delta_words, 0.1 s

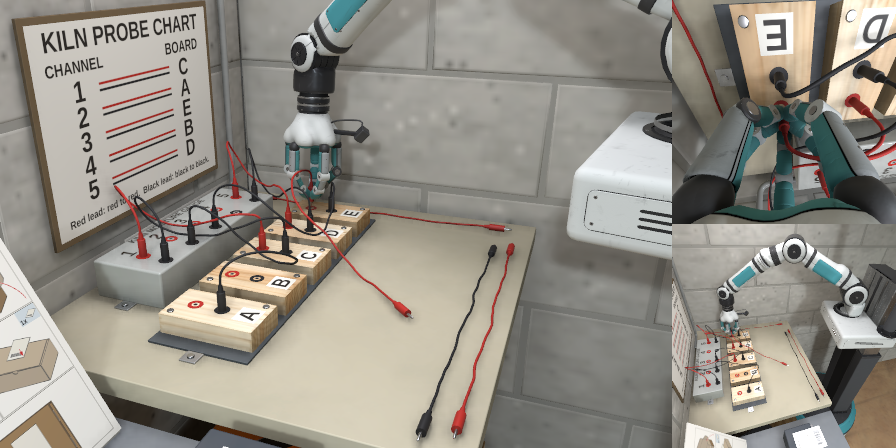R -49 400 1148, -4 99 -9, -98 -6 -20, 6, tips 0 -11 145, 9 -4 144, 5 9 144, -6 9 144, -11 -4 142. Base. Camera 468, 0 38 93, 100 0 0

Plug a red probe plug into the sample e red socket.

R down 6 near 1 close 1t500516489i477508483m487481484r515480482l517506488 B500500500
